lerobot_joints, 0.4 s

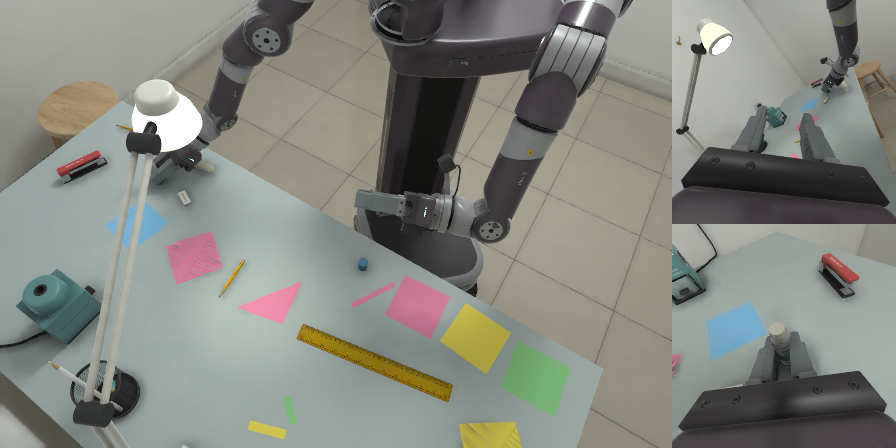R joints 104 86 45 24 138 40 19, 18 -764 33, 24 -83 -50, -96 -27 0, 20. L joints -41 88 6 59 -73 -83 157, 332 -327 239, -38 -92 3, -61 22 -76, 47. Torso joints 823. Camera 784 -468 895, -53 11 -84, 20 98 0
{"right_j1.pos": 103.9, "right_j2.pos": 86.0, "right_j3.pos": 45.4, "right_j4.pos": 23.9, "right_j5.pos": 137.9, "right_j6.pos": 40.0, "right_j7.pos": 18.9, "right_grip.pos": 21, "left_j1.pos": -40.9, "left_j2.pos": 88.1, "left_j3.pos": 5.6, "left_j4.pos": 58.7, "left_j5.pos": -72.6, "left_j6.pos": -83.0, "left_j7.pos": 156.5, "left_grip.pos": 50, "t1.pos": 823.4}

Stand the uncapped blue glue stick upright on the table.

{"right_j1.pos": 104.0, "right_j2.pos": 85.4, "right_j3.pos": 46.1, "right_j4.pos": 24.3, "right_j5.pos": 137.9, "right_j6.pos": 40.2, "right_j7.pos": 18.8, "right_grip.pos": 67, "left_j1.pos": -40.8, "left_j2.pos": 87.9, "left_j3.pos": 5.7, "left_j4.pos": 58.9, "left_j5.pos": -72.6, "left_j6.pos": -83.1, "left_j7.pos": 156.4, "left_grip.pos": 50, "t1.pos": 823.4}
